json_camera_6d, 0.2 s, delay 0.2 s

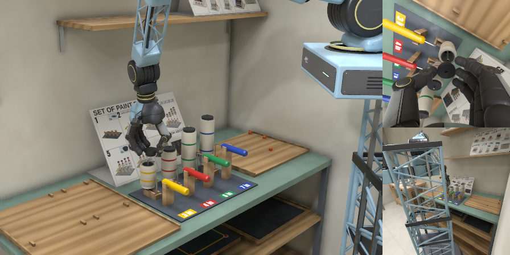R -140 67 1602, 4 89 45, -93 -14 35, 41, tips 0 -33 176, 30 28 178, 0 32 179, -30 27 178. Base. Camera 750, 1 -95 -32
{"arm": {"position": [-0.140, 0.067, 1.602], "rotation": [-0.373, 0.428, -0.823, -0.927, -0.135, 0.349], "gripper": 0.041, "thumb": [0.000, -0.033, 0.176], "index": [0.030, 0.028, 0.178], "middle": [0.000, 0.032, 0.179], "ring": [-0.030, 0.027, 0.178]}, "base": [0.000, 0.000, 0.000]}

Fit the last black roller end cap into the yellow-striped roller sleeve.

{"arm": {"position": [-0.147, 0.071, 1.594], "rotation": [-0.374, 0.435, -0.819, -0.927, -0.144, 0.346], "gripper": 0.026, "thumb": [0.000, -0.028, 0.175], "index": [0.030, 0.028, 0.178], "middle": [0.000, 0.025, 0.177], "ring": [-0.030, 0.027, 0.178]}, "base": [0.000, 0.000, 0.000]}
